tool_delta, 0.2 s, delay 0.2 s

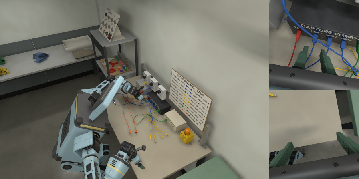R -22 1162 666, 31 94 15, 45 0 -89, 110. L 49 1224 1354, 54 79 27, 44 1 -90, 31. Base. Camera 1310, -3 63 78, 100 4 0

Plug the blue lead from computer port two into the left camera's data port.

R500500500 L436492446495501506500 B500500500
